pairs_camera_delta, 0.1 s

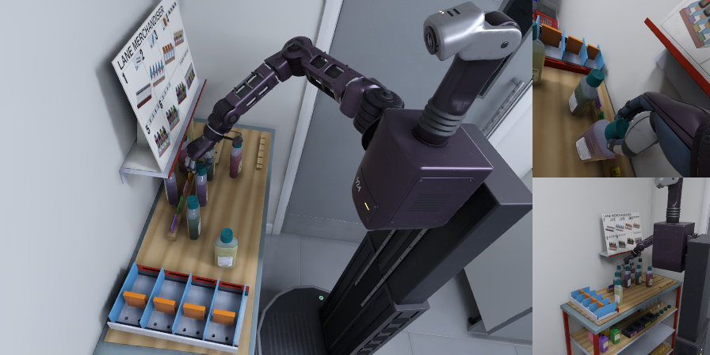R -205 -27 1034, -12 67 73, -81 36 -47, 27, tips 12 18 104, 20 57 105, 4 58 105, -8 34 49, -18 35 43. Base. Camera 954, 12 -67 -73

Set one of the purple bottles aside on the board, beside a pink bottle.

position x=+18 y=-4 z=+6 rotation rx=-0.8 ry=+4.2 rz=+4.5 grip=-15 thumb thumb_x=+1 thumb_y=+17 thumb_z=-4 index index_x=-1 index_y=-9 index_z=-3 middle middle_x=+0 middle_y=-8 middle_z=-3 ring ring_x=+0 ring_y=+1 ring_z=+0 little little_x=+0 little_y=+0 little_z=+0 | base forward=+0 left=+0 turn_left=+0.0
